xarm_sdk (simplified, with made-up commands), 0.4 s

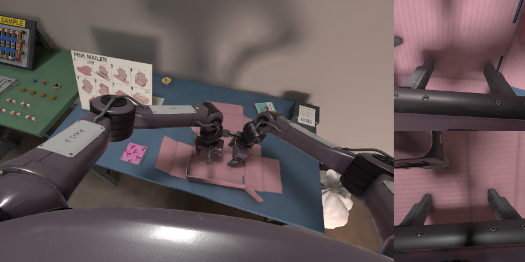R 488 -104 797, 1 27 -96, 100 -2 0, 90. L 470 -2 809, 6 0 -100, 4 100 0, 81. Base. Head 7 57. Camera 122 8 1542, 53 7 -84, 12 -99 0
right.set_servo_cartesian([487.8, -104.4, 796.8, 180.0, -15.4, 88.7])
right.set_gripper_position(695)
left.set_servo_cartesian([470.4, -1.7, 808.7, 179.8, 3.2, 177.6])
left.set_gripper_position(626)
base.move(0.0, 0.0, 0.0)
head.move(7.0, 57.3)

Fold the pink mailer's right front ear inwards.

right.set_servo_cartesian([485.3, -107.0, 797.9, 180.0, -14.9, 88.2])
right.set_gripper_position(386)
left.set_servo_cartesian([450.8, -1.7, 792.9, 180.0, 4.0, 177.6])
left.set_gripper_position(649)
head.move(7.1, 57.3)
